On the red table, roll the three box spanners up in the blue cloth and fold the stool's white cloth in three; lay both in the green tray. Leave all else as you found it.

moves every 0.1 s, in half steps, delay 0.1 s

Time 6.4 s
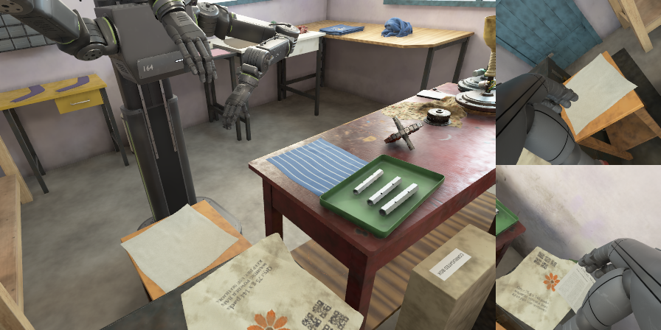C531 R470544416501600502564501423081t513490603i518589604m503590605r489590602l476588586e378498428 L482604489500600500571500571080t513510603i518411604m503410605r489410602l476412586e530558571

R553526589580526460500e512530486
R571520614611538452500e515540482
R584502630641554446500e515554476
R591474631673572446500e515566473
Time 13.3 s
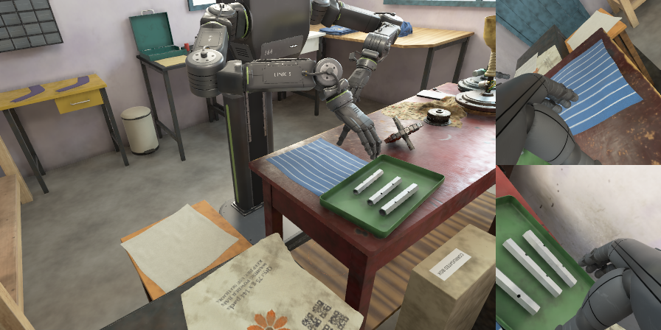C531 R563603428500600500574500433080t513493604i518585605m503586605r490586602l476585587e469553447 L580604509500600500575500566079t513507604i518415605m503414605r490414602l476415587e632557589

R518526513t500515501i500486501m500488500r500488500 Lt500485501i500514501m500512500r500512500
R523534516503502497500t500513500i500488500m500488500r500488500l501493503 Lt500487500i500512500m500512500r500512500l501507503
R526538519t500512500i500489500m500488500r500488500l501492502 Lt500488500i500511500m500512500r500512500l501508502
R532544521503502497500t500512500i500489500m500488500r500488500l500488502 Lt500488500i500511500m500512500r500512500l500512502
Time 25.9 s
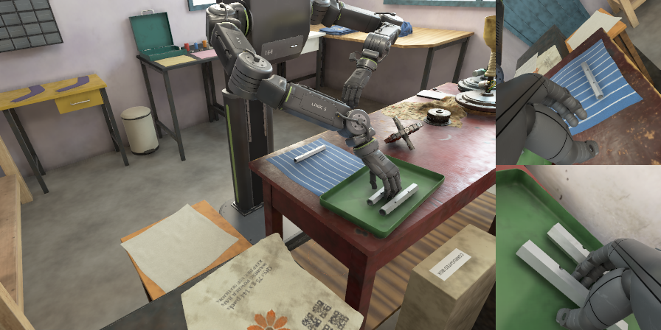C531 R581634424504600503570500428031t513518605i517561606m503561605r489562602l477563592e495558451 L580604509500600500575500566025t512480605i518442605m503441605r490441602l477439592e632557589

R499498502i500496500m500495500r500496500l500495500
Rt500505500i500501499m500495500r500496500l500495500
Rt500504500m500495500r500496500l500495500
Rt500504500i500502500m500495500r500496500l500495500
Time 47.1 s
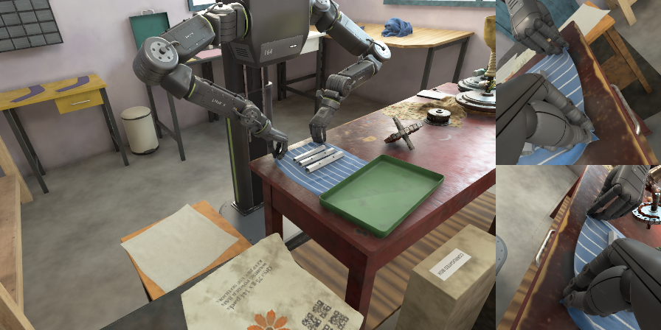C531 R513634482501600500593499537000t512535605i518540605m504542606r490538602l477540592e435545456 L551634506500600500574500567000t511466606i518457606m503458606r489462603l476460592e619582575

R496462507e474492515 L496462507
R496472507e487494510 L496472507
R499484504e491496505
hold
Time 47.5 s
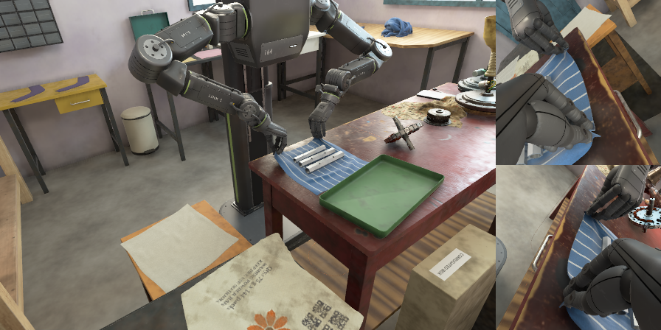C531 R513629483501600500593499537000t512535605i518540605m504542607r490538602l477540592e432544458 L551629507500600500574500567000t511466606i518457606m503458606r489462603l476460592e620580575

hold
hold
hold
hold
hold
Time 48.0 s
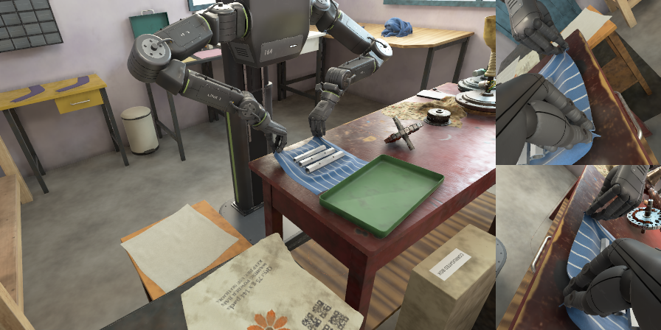C531 R513629483501600500593499537000t512535605i518540605m504542607r490538602l477540592e431544458 L551629507500600501574500567000t511466606i518457606m503458606r489462603l476460592e620580575

hold
R491500514508498506500 L493500512506498505500
R485500524517498511500e500504500 L485500524517498511500
R478502536527498517500e503508500 L476500538527498517500
R473502545533500523500e500510500 L473500545533500523500
R469502550536500525500e505508497 L470500548536500525500
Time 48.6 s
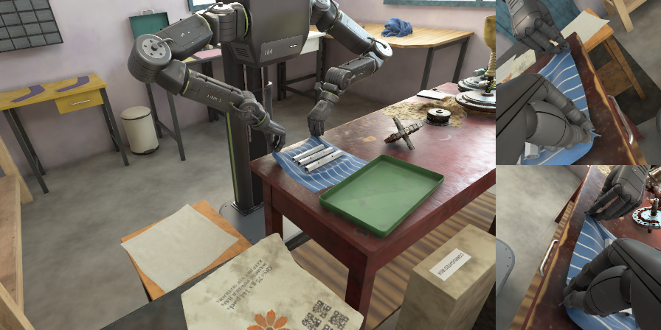C531 R510629486494599509593502538000t512535605i518540605m504542607r490538602l477540592e432545458 L548629510494599509574498567000t511466606i518457606m503457606r489462603l476460592e620580575

R472496547536500525500e509506495 L473496545536500525500
R489474522529498519500 L486476523527500517500
R508450494 L505452494517500511500
R527436465 L524438465
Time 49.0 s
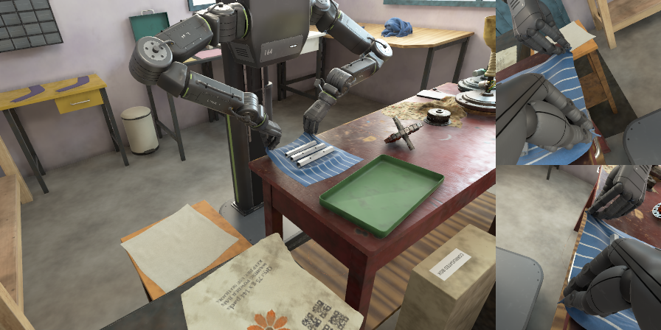C531 R506627492483595526592506539000t512535605i518540605m504542607r490538602l477540592e432545458 L544628517483595526574495567000t511466606i518457606m503457606r489462603l476460592e621579573

R535436449504500501500 L535436449
R543446437 L543446437503500503500
R547458428503500503500 L546458429503500503500
R551478423506500505500 L551478423506500505500
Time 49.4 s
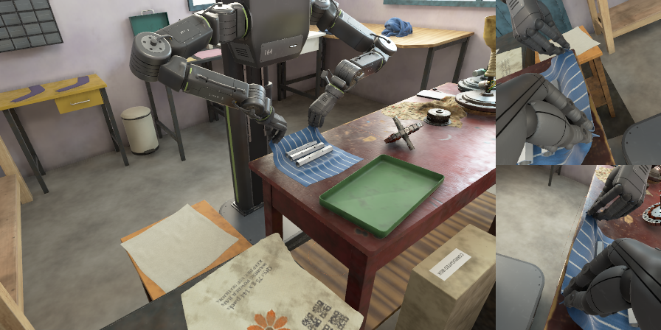C531 R512618484481594529592506539000t512535605i518540605m504542607r490538602l477540592e434542456 L550618509481594529574495567000t511466606i518457606m503457606r489462603l476460592e622575568

R553498421510500506500 L551498420510500506500
R550516424514500509500 L550516424514500509500
R546530432514500509500e571520471 L545528431514500509500
R540538440514500509500e573526475 L540538440514500509500
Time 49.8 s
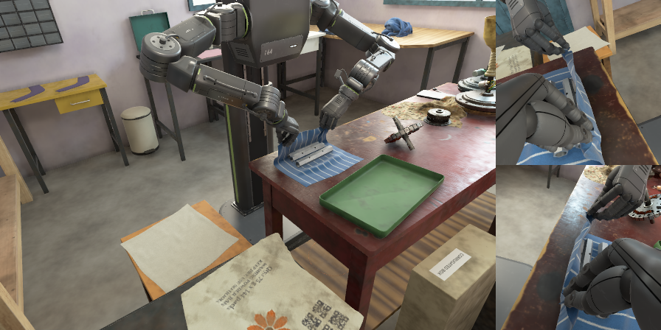C531 R520619471477591535591508540000t512535605i518540605m504542607r490538602l477540592e444544451 L558619495477591535575493566000t511466606i518457606m503457606r489462603l476460592e620574560

R535544449514502509500e572528479 L534544447512498507500
R527546458510502506500 L529546459510498506500
R523544467506500505500r500501500 L523544467506498505500
R516540477503500503500t501507497i500499500m499500498r499505501l498505500 L516540477503500503500t502491496i500505498m500500498r499495500l499496501
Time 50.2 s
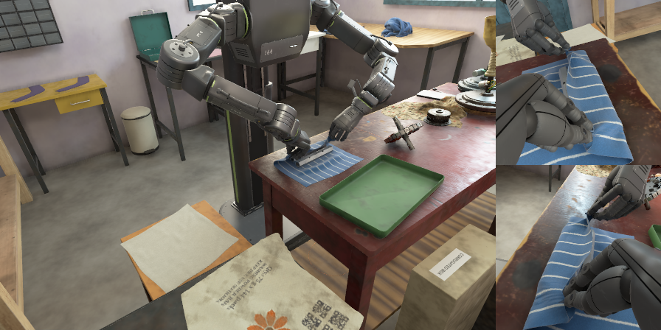C531 R525625464474587541591508540000t512535605i518540605m504542607r490538602l477540592e454548449 L563625488474587541575492566000t511466606i518457606m503457606r489462603l476460592e616577553

R513534485t501495499i500510501m499510500r499512501l498514501 L511536483t502504499i500491501m500491500r499487501l499489501
R508524491t501486500i500515501m500514499r500519501l499520500 L508524491t501513499i500486500m500484500r500482500l500481500
Rt501483500i500515501m500512499r500514500 Lt501515499i499484500m500485499r500487500l501485499
Rt500488500i500511500m500509499r501507499l501508499 Li500490499m500491500r501493499l502492499
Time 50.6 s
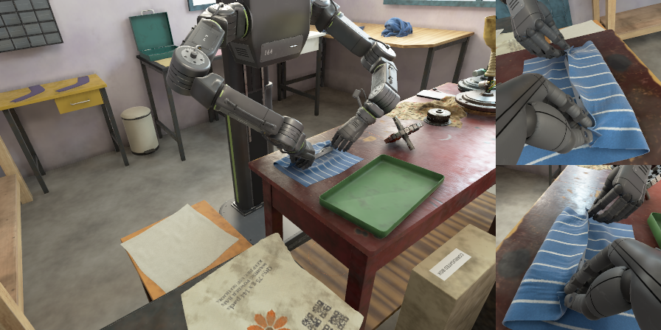C531 R526630461473586542591509540011t513528604i518550606m503553606r489552603l475555593e458552448 L564630485473587542575492566012t512472605i518448606m503447606r489448603l476446593e614578551

Rr500505499l501504499 Lt500506500m500497500r501494499l501495499
Rt500499500i499505499m500502500 Lt500502500
Rr500503500 Lr500497500l500498500
Ri499504500
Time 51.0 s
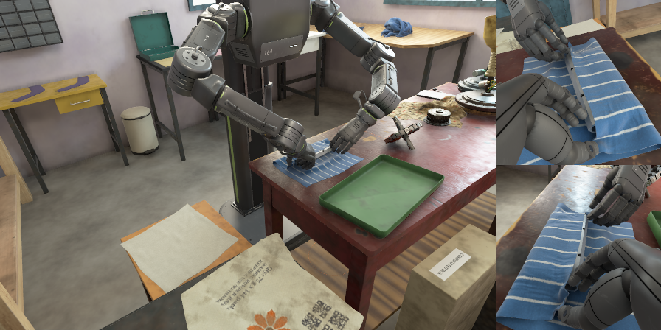C531 R527630461473587542591509540026t513520604i518557605m503559605r489559602l477561592e458552448 L565630485473587542575492566027t512480604i518441605m503441606r490441602l477439592e613578551

Ri500504500
hold
R500500503
Ri500502501
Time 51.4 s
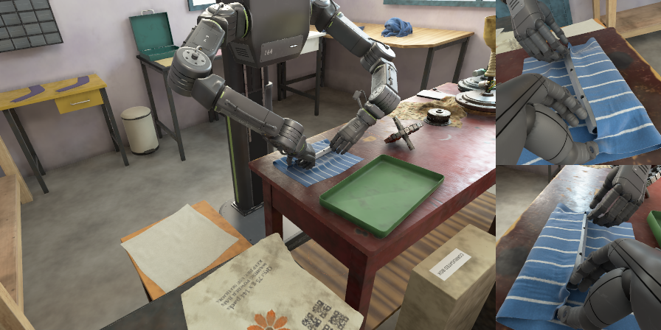C531 R527630461473587542591509540026t513520604i517559605m503559605r490559602l477561592e458552448 L565630485473587541575492566027t512480604i518441605m503441606r489441602l477439592e613578551

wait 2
R503488500493500496500 L501488498494500495500
R505476497486500491500 L505476494486500491500
R512464486476500485500 L511464483476500485500
R519462474470500480500i500499500 L519462474469500482500
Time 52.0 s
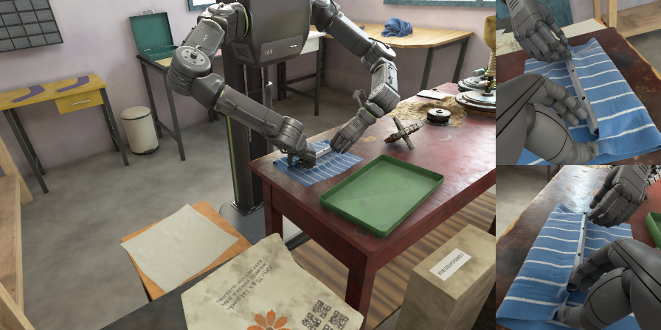C531 R527628460476590537591508540027t513520604i517561605m503559605r490559602l477561592e456550448 L565628484476590537575493566027t512480604i518441605m503441606r489441602l477439592e615577552

R526466459462500476500i500498500 L526466462462500476500
R534474447459500474500e491476498 L535474451461500475500e515476497
R537484437459500474500 L544484441459500474500
R539494431459500474500 L548494436459500474500
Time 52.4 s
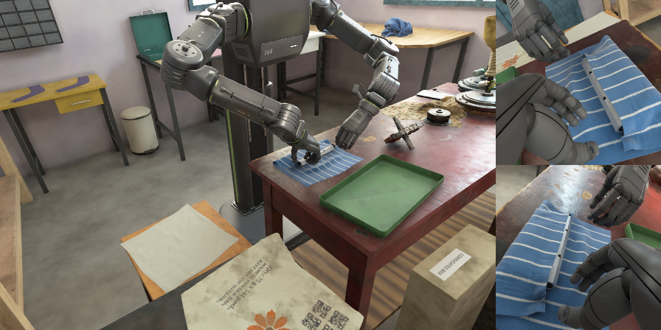C531 R532624452489598518592504539026t513520604i517559605m503559605r490559602l477561592e453546448 L571624476488598518574497567027t512480604i518441605m503441606r489441602l477439592e618573552

R537498437464500478500 L543498442464500478500
R529500449471500481500 L534500453471500481500
R520500470 L522500471
R510500485490500494500
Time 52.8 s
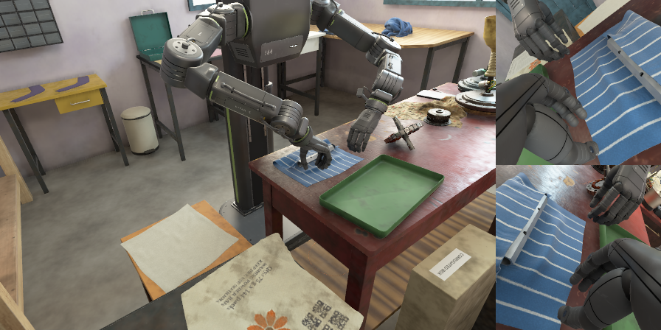C531 R538624442499600502592500538026t513520604i517559605m503559605r490559602l477561592e454546448 L577624467499600501574500567027t512480604i518441605m503441606r489441602l477439592e617572551

hold
hold
hold
hold
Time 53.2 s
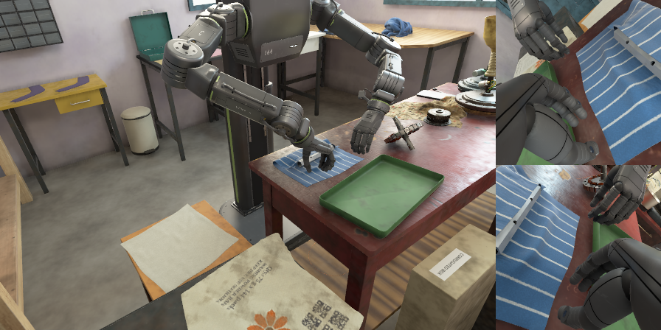C531 R538624441500600499592500538026t513520604i517559605m503559605r490559602l477561592e454546448 L577624466500600500574500567027t512480604i518441605m503441606r489441602l477439592e617572551

R492518504500498500500 L501520511498498499500
R485538503500496500500 L502538520498496499500
R481552505 L502552525
R483552504500496500500 L502552525500496500500
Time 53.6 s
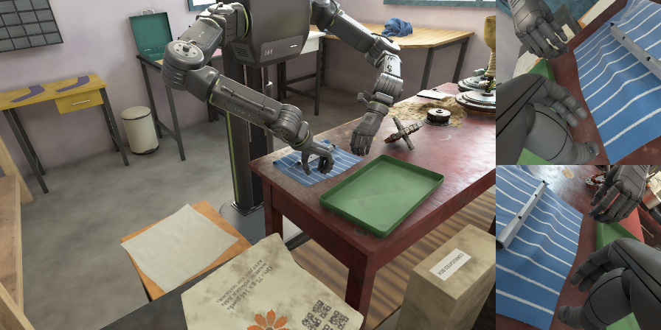C531 R536629441500600500592500540026t513520604i517559605m503559605r490559602l477561592e454549449 L578629469500600499573500569027t512480604i518441605m503441606r489441602l477439592e617574553

R486544504 L502546520
R492534504 L500536513
R496522502 L499522507
hold
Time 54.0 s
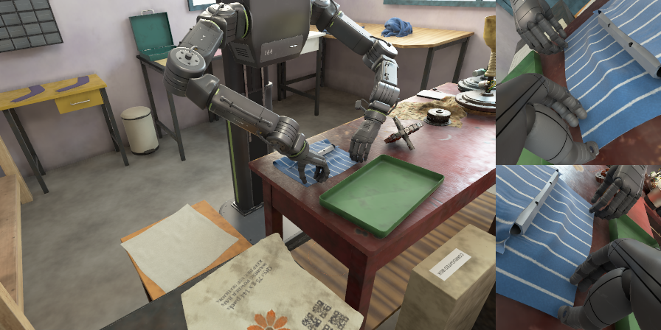C531 R535635442500600500591500540026t513520604i517559605m503559605r490559602l477561592e455552449 L578635470500600500572500569027t512480604i518441605m503441606r489441602l477439592e616577555

hold
L500502503
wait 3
Ri501500500 L502502501i500501500
hold
Rt499500500 Lm500501500
hold
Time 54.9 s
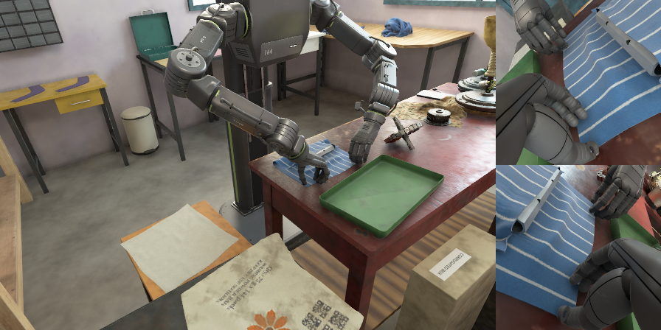C531 R535635442500600500591500540026t513520604i518558605m503558605r490559602l477561592e455553449 L578635470500600499572501569026t512480604i518442605m503441605r489441602l477439592e616577555

hold
R502500501t500505500i500495500m500495500r500496500l500495500 L499502502t500496500i500505500m500505500r500505500l500505500
R505500504 L496502499
R508502506i500495500m500495500r500495500l500495500 L495502496t500496500i500505500m500505500r500505500l500505500
R508502506t500504500i499493500m500495500r500495500l500495500 L495502496t500496500i500506500m500505500r500505500l500505500
R508502506t500504500m500495500l500495500 L495502496i500505500m500505500r500505500l500505500
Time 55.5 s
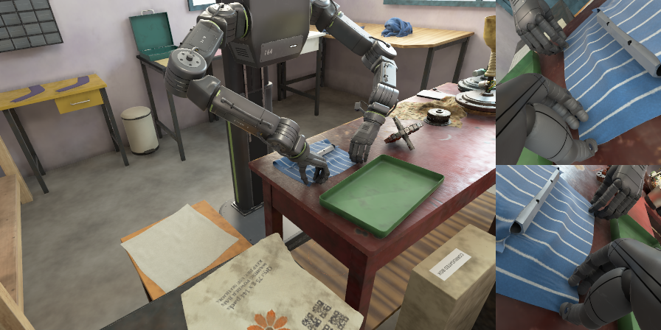C531 R536635442500600500591500540017t513524604i518555606m503554605r490555602l476556592e455553449 L577635470500600499572501569018t513477604i518446605m503446605r489446602l477444592e616577554

R506502505t500504500i500494500m500495500r500495500l500495500 L495502496t500497500i500506500m500505500r500505500l500505500
R507502504t500504500i500493499m500495500r500495500l501495500 L495504496t500496500i500506500m500505500r500505500l500506500
R507502504t500504500i500493499m500495500r500495500l501495500 L495502496t500496500i500506500m500505500r500505500l500506500
R506502505t500504500i500493500m500495500r500495500l500495500 L494502498t500496500i500507500m500505500r500505500l500506500
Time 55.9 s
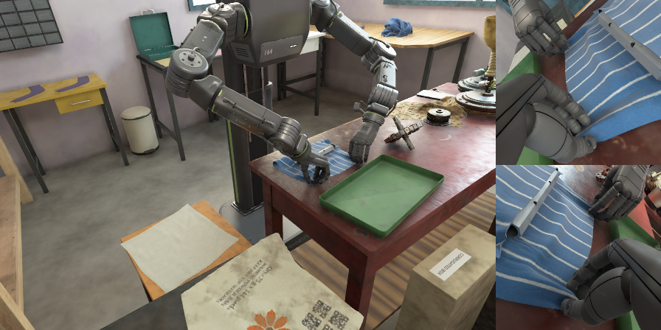C531 R537635443500600500591500540007t513529605i518548606m503548605r490549602l477550592e456553449 L576635469500600499572501569008t513473604i518452606m503451605r489452602l476451592e615578553

R505500504t500505500i500494500m500495500r500495500l500495500 L496504499t500496500i500507499m500506500r500505500l500506500
R503502503t500506500i500493499m500494500r500495500l500495500 Lt500496500i500507498m500506499r500505500l501506500
Rt500503500i500492498m500494500r500495500l500495500 L499502502t500496500i500506498m500506500r500506500
Rt501505498i499495498m500498499r500495500l500495500 Lt500495500m500505500
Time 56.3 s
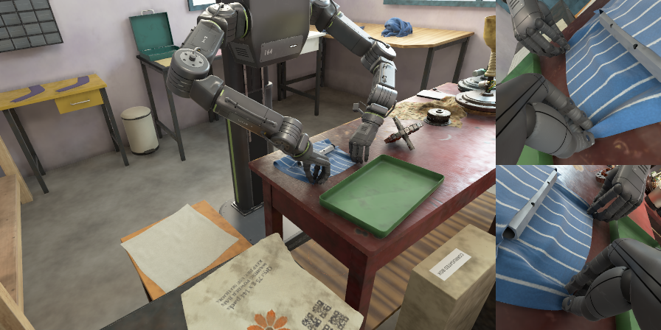C531 R538635443500600500591500540000t512531605i518543606m503542606r489543602l477544592e457553449 L576635468500600499572500569000t513470605i518458605m503457605r489458602l476458592e615578553

R500502503t501511497i499493498m500497498r500496500 Lt500497499i499501500m500501500
Rt501516495i499492497m501496498 Lt501491497i499504498m500502498
Rt502517495i499491497m501495498 Lt501486495i498507497m500504497
Rt502516494 Lt502484495i499508497
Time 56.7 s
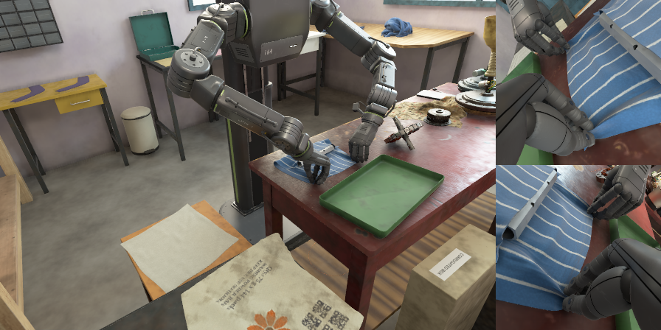C531 R538635443500600500591500540000t512532605i519542605m503542606r489538602l477539592e457553449 L575635468500600499572500569000t512470605i518458605m503458605r489462602l477460592e615578553

Rt502516494
Lt502485495
hold
R499494502 L500494503
R497480503 L499480504
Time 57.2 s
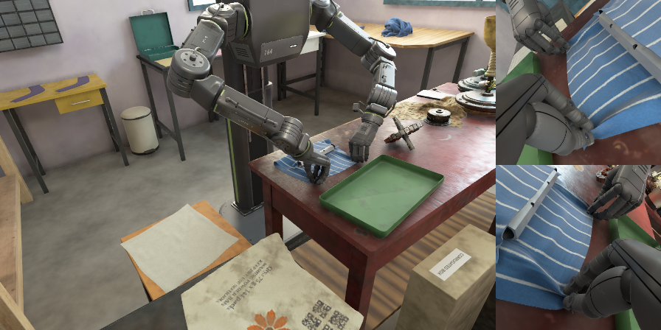C531 R538635443500600500591500540000t512532605i519542605m504541606r489538602l477539592e457553449 L575635468500600500572500569000t512469605i518458605m502459605r489462602l477460592e615578553

R496468505 L498468506
R496462507 L496460507
R495468509 L496466507
R498478506 L498478506
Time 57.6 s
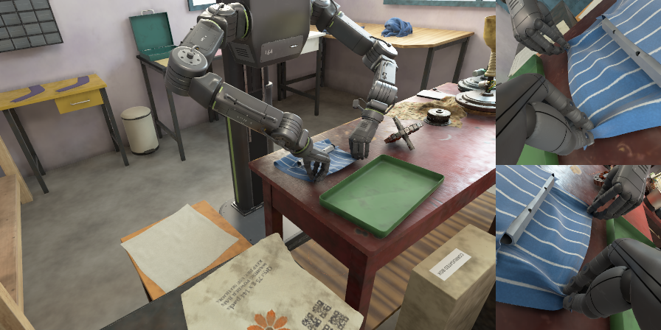C531 R538631443500600500591500540000t512532605i519542605m504541606r489538602l477539592e455550449 L575631469500600499572500569000t512469605i518459605m502459605r489462602l477460592e616576553

hold
hold
R500498503
hold
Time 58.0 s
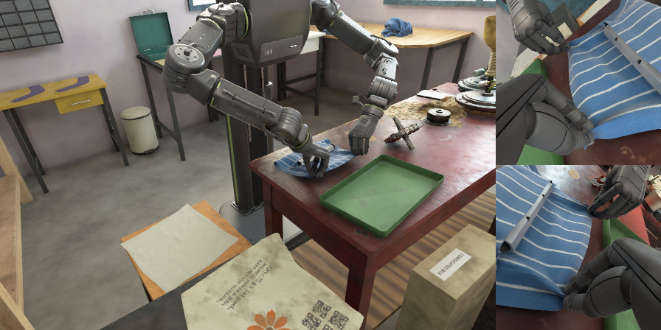C531 R537629444500600500591500540000t512532605i519542605m504541606r489538602l477539592e454550449 L575629469500600500572500569000t512469605i518459605m502459605r489462602l477460592e617575554

hold
R494478510 L494478510
R486458523 L488456521
R475440539494500498500 L476440538493500496500
R465436554488500493500 L466436553488500493500
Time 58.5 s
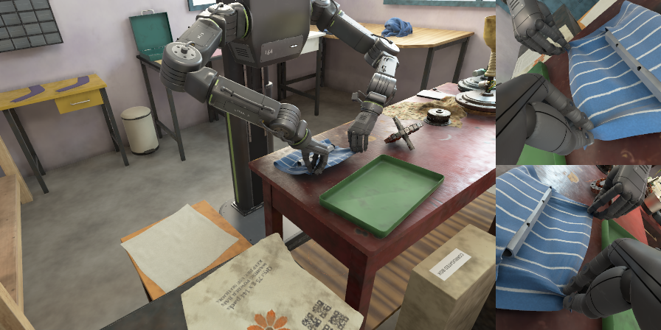C531 R536624446500600499592500540000t512532605i519542605m504541606r489538602l477539592e451547449 L574624471501600499572500569000t512469605i518459605m502459605r489462602l477460592e619574555

R455440569483500489500e425462524 L456440568482500487500
R450448576479500485500e419466531 L450450576479500485500
R454464574480500486500 L454466571480500486500
R459478565482500487500 L459480562481500489500
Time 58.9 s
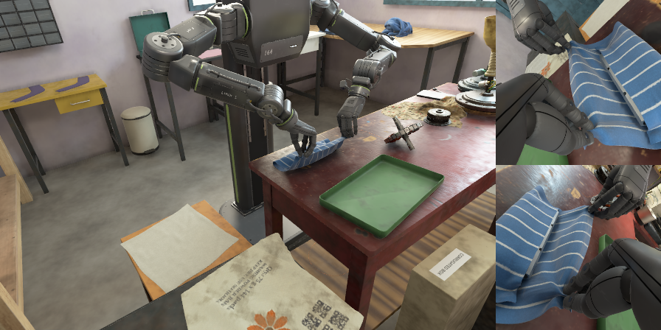C531 R528616457508599487592498540000t512532605i519542605m504541606r489538602l477539592e439541454 L566615482509599487572503569000t512468605i518459605m502459605r489462602l477460592e622573563

R465492557485500487500 L464494556485500490500
R468502554486500488500 L466504553485500490500
R465516557483500489500 L464516556483500489500
R462526562482500487500 L460526560480500486500
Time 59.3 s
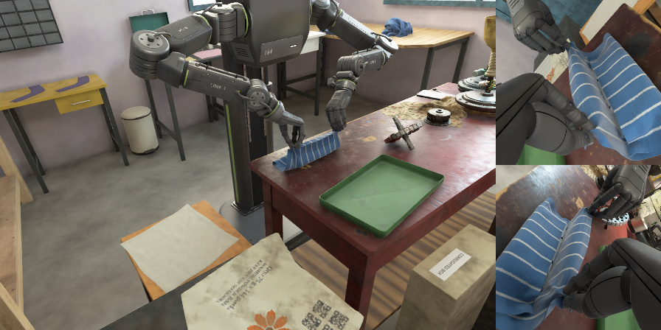C531 R524616464513597480591496540000t512532605i519542605m504541606r489538602l477539592e431542458 L562616489514597480572504569000t512468605i518459605m502459605r489462602l477460592e622576569

R462536562480498486500 L459536562480500486500
R463542557480498486500 L461542559480500486500
R468546551483498489500 L466546550483500489500
R474546544485500490500 L471546541486502491500
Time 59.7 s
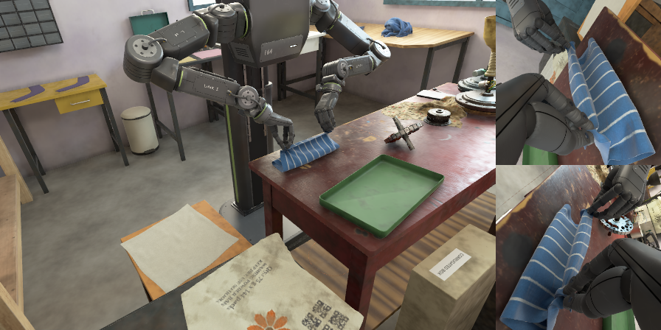C531 R518623473520593469591494541000t512532605i519542605m504541606r489538602l477539592e425546463 L555623498521593469573506569000t512468605i518458605m502459605r489462602l477460592e618583578

R479544535488500493500 L477546533490500494500
R483542530490500494500l500501500 L483544527491500495500
R486538523t501509497i499497499m499501499r499505501l499505501 L486540523493500496500t501492497i499502499m501499500r499495501l499496500
R490534518495500496500t501496499i499509500m499511500r499512501l498513501 L490534518t501504499i499490501m500489501r499487501l498486501
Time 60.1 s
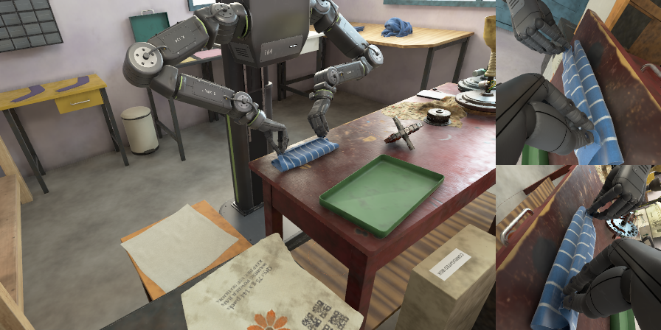C531 R515629477523591465591493541000t512532605i519542606m504542606r489539602l476541592e424550465 L553629502523591465573508568000t512468605i518458605m503459605r489461603l477460592e615588583

R494524510497500497500t500488500i500515501m500516500r499517500l499519501 L495524512497500497500t500512500i500484501m500484501r500481500l498480500
Rt500485500i499517499m500514499r500516499l501518500 Lt501513500i500482500m501486500r501484499l500483500
Rt500488500m500510499r501510499l502510499 Li500486499m501490499l501491499
Rt500495499i499505499r501506500l502505499 Li500494499r501495499l502496499
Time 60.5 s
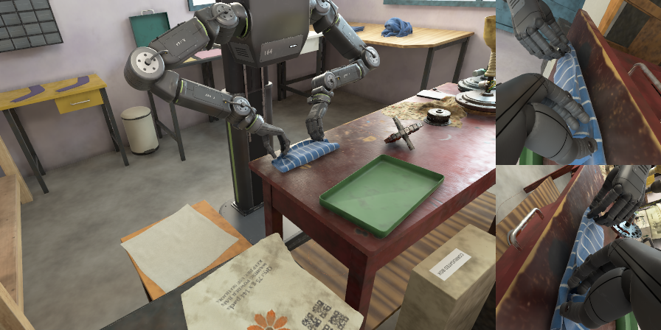C531 R515632478524590464591492541025t512520605i518558605m503558605r489557602l476560593e424552466 L552632503524590464573508568024t513480605i518442606m503444605r489443602l476440592e613589585

Rt500499500i500501500m500502500r501503500 Lt500501500m500496500
hold
hold
Lm500498501
hold
L502500501
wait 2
